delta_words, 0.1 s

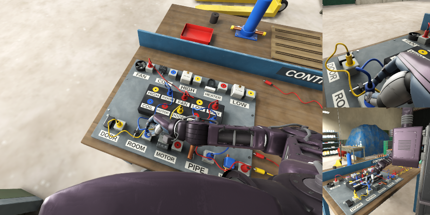R -49 527 180, -61 76 -22, -35 0 94, 4, tips 14 28 104, 14 51 105, 6 38 53, -8 35 47, -18 35 43. Base. Head 0 62. Camera 608, 0 88 47, 100 0 0

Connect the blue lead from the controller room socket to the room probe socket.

R down 3 tipaway 1 tipright 2 close 4t501510497i501489496m500500501r500500500l501499501 E501500
